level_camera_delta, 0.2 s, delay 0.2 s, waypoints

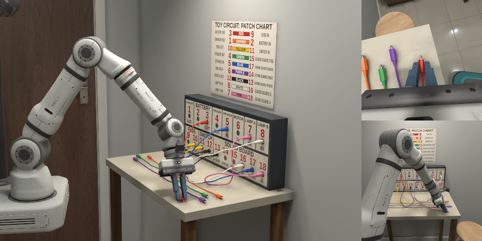R 6 576 1579, 16 86 -48, -94 -1 -33, 12. Base. Camera 592, 0 20 98, 100 -1 0

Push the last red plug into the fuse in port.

R496455531500481500489 B500500500
